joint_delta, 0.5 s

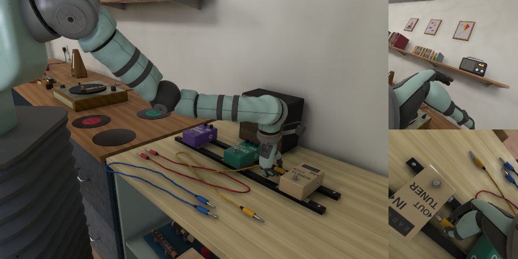R joints 25 33 114 68 122 104 -86, 96 -748 799, 43 -56 -71, -41 57 -71, 9, tips 13 28 104, 19 48 106, 4 50 105. L joints 29 43 -23 118 66 -19 66, 483 69 1177, 12 -98 -14, -91 -5 -41, 81, tips 13 10 103, 18 -89 104, 3 -89 105. Torso joints 319. Camera -629 -482 1234, 92 -2 -39, -2 -100 0

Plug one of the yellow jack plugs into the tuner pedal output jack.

R485517507474508493501491t506535480i498476487m500488494 L499498501502498497502500
